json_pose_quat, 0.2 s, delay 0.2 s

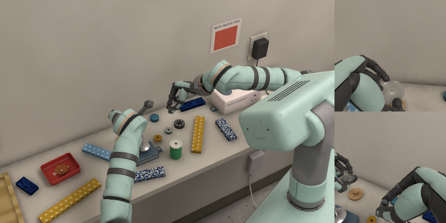R 540 -173 151, 18 54 -82, 95 -32 0, 4, tips 13 24 105, 14 45 106, 5 36 59. L 631 -79 99, 13 -60 -79, -98 -20 0, 22, tips 14 -15 91, 14 -62 92, 5 -37 58. Camera -55 514 974, 49 -55 -68, -75 -66 0
{"right": {"position": [0.540, -0.173, 0.151], "rotation": [0.173, -0.777, -0.555, -0.241], "gripper": 0.004, "thumb": [0.013, 0.024, 0.105], "index": [0.014, 0.045, 0.106], "middle": [0.005, 0.036, 0.059]}, "left": {"position": [0.631, -0.079, 0.099], "rotation": [0.205, 0.733, -0.597, 0.255], "gripper": 0.022, "thumb": [0.014, -0.015, 0.091], "index": [0.014, -0.062, 0.092], "middle": [0.005, -0.037, 0.058]}}

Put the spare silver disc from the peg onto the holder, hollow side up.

{"right": {"rotation": [0.172, -0.777, -0.555, -0.240], "gripper": 0.000, "thumb": [0.013, 0.029, 0.104], "index": [0.014, 0.044, 0.104]}, "left": {"position": [0.565, -0.073, 0.114], "rotation": [0.215, 0.707, -0.628, 0.246], "gripper": 0.018, "thumb": [0.013, -0.017, 0.090], "index": [0.014, -0.059, 0.091]}}
